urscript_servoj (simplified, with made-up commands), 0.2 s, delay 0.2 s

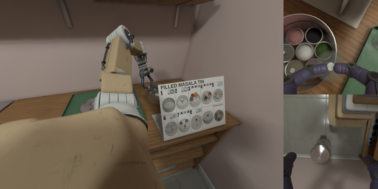R joints 116 34 -90 138 -84 23 105, 274 -212 125, 0 0 -100, 0 100 0, 126, tips 0 -74 146, 0 74 147. L joints -12 120 -38 65 -32 70 124, 259 660 126, 20 -35 -91, -85 -52 1, 9, tips 0 13 129, 0 -12 130. Torso joints 475. Base. Head 75 35. Camera 45 87 501, 22 78 -58, 96 -27 0
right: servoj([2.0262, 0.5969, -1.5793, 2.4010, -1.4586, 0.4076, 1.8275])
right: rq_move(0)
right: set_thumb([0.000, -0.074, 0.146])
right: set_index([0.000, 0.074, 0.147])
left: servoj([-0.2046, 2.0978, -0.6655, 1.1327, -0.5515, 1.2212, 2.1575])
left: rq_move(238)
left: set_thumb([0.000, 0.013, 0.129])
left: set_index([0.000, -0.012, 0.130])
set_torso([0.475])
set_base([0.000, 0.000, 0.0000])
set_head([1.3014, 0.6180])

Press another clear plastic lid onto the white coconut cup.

right: servoj([2.0266, 0.5972, -1.5787, 2.4027, -1.4582, 0.4086, 1.8292])
left: servoj([-0.4798, 2.0645, -0.3185, 0.9594, -0.5483, 1.1732, 2.4533])
left: rq_move(255)
left: set_thumb([0.000, 0.009, 0.127])
left: set_index([0.000, -0.005, 0.126])
set_head([1.2986, 0.6193])
